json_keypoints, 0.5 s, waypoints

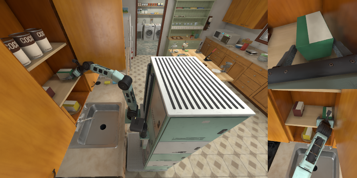R 791 -239 292, 90 0 -43, -1 -100 0, 94. Camera 219 496 809, -1 -73 -69, -100 1 0
{"arm": {"points": [682.3, -238.9, 343.4, 791.0, -182.4, 292.3, 790.4, -296.1, 291.9]}}

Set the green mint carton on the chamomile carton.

{"arm": {"points": [695.8, -238.8, 342.7, 804.8, -184.4, 291.9, 804.2, -294.2, 291.6]}}
